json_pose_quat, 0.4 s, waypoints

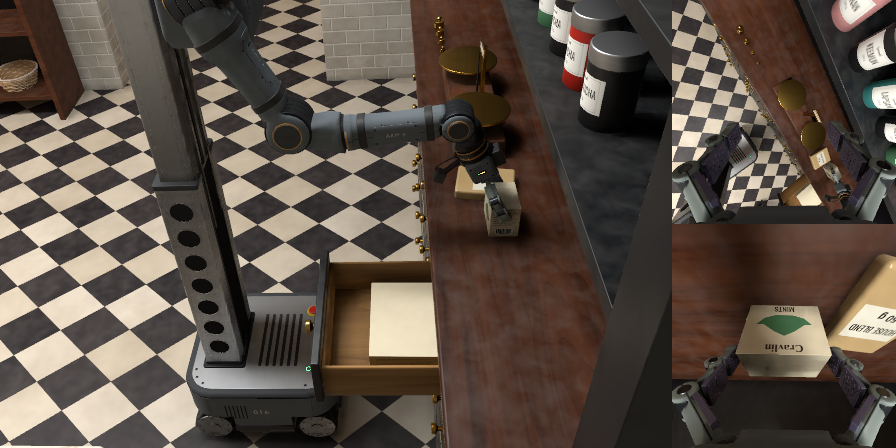R 639 -245 986, 45 0 -89, 0 100 0, 106. L 426 346 1408, 44 16 -88, 82 -46 33, 106. Camera 410 -1361 1899, -8 75 -65, 100 5 -7
{"right": {"position": [0.639, -0.245, 0.986], "rotation": [0.232, 0.000, 0.973, -0.001], "gripper": 0.106}, "left": {"position": [0.426, 0.346, 1.408], "rotation": [0.051, 0.821, 0.517, 0.237], "gripper": 0.106}}

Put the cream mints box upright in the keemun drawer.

{"right": {"position": [0.639, -0.246, 0.986], "gripper": 0.077}, "left": {"position": [0.426, 0.346, 1.407]}}
